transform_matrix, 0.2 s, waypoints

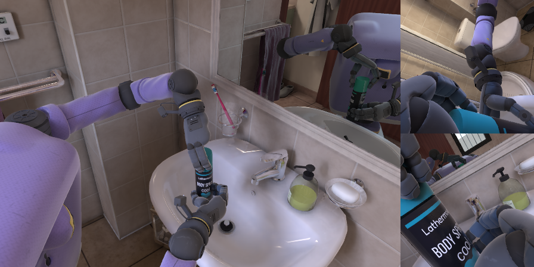R 561 167 938, -24 91 -32, 96 26 2, 39, tips 18 11 106, 26 66 106, 7 66 106. L 553 171 1043, 35 -8 -93, -2 99 -10, 42, tips 16 -4 106, 26 -61 106, 7 -61 106. Camera 524 -414 1531, 3 82 -57, 100 -3 1
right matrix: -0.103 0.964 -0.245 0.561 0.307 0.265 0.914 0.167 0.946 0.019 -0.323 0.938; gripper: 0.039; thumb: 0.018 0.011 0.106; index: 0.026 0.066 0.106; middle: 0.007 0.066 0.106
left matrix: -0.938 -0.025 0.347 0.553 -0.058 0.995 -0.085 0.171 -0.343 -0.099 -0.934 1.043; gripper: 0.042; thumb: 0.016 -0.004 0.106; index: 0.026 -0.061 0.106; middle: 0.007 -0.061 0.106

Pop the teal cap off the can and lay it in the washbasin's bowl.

right matrix: -0.097 0.966 -0.242 0.562 0.314 0.260 0.913 0.167 0.945 0.012 -0.328 0.935; gripper: 0.024; thumb: 0.019 0.039 0.100; index: 0.026 0.047 0.101; middle: 0.007 0.055 0.104
left matrix: -0.936 -0.029 0.350 0.552 -0.061 0.995 -0.083 0.171 -0.345 -0.099 -0.933 1.059; gripper: 0.027; thumb: 0.018 -0.028 0.104; index: 0.026 -0.044 0.100; middle: 0.007 -0.052 0.104
